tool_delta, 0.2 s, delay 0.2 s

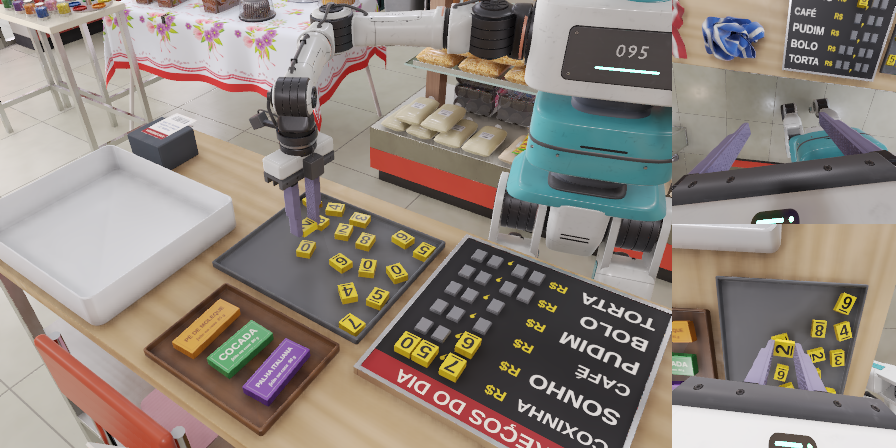R -88 655 850, -1 100 0, 67 0 74, 35. L 576 414 748, 0 100 0, -93 0 36, 128. Base. Camera 1573, -3 61 79, 100 5 0

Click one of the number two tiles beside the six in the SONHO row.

R388493499499500495490 L500500500 B500500500
